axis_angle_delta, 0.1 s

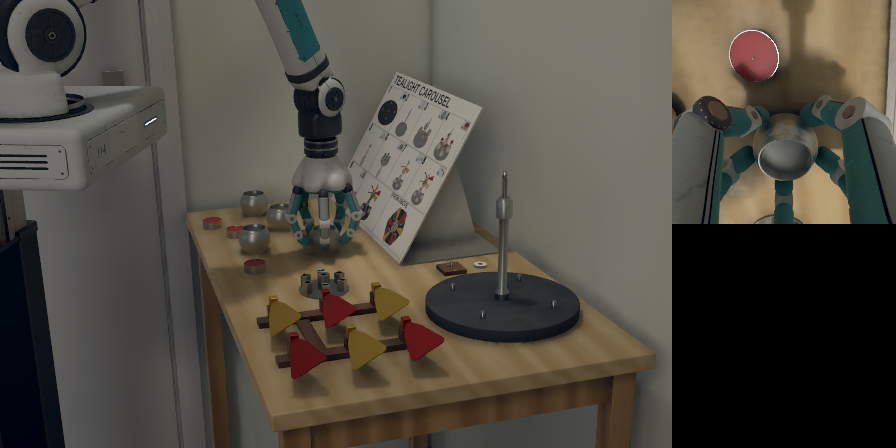R 367 416 812, 0 0 -100, 74 -67 0, 55, tips 0 -35 147, 34 -11 147, 22 30 147, -21 29 147, -33 -11 147. Base. Camera 655 -1158 1357, -16 94 -31, 99 16 -3

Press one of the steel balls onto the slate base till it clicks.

position: 0.0 0.0 0.0; gripper: 3.8; thumb: 0.0 1.7 -0.8; index: -2.3 0.7 -1.2; middle: -1.4 -2.0 -1.2; ring: 1.5 -2.0 -1.3; little: 2.6 0.8 -1.4
